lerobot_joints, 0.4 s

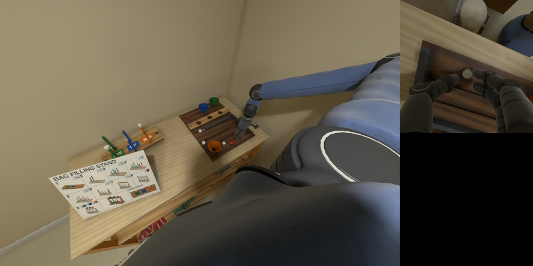R joints 86 86 -118 115 -60 -14 8, 459 -608 71, 0 0 -100, -31 95 0, 30, tips 0 -27 177, 15 25 178, -15 26 178. Torso joints 921. Base. Head -31 53. Camera 117 -50 868, 51 -31 -80, -52 -85 0
{"j1.pos": 86.0, "j2.pos": 86.2, "j3.pos": -118.3, "j4.pos": 115.4, "j5.pos": -60.5, "j6.pos": -13.9, "j7.pos": 7.6, "grip.pos": 20, "thumb_x.pos": 0.0, "thumb_y.pos": -27.4, "thumb_z.pos": 177.0, "index_x.pos": 15.2, "index_y.pos": 25.0, "index_z.pos": 178.5, "middle_x.pos": -15.2, "middle_y.pos": 25.6, "middle_z.pos": 178.1, "t1.pos": 921.1, "forward.pos": 0.0, "left.pos": 0.0, "turn_left.pos": 0.0, "pan.pos": -31.4, "tilt.pos": 52.9}

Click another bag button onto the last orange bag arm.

{"j1.pos": 83.0, "j2.pos": 84.4, "j3.pos": -119.3, "j4.pos": 113.2, "j5.pos": -56.3, "j6.pos": -14.5, "j7.pos": 6.5, "grip.pos": 20, "thumb_x.pos": 0.0, "thumb_y.pos": -27.3, "thumb_z.pos": 176.9, "index_x.pos": 15.2, "index_y.pos": 25.0, "index_z.pos": 178.4, "middle_x.pos": -15.2, "middle_y.pos": 25.4, "middle_z.pos": 178.8, "t1.pos": 921.1, "forward.pos": 0.0, "left.pos": 0.0, "turn_left.pos": 0.0, "pan.pos": -31.4, "tilt.pos": 52.9}
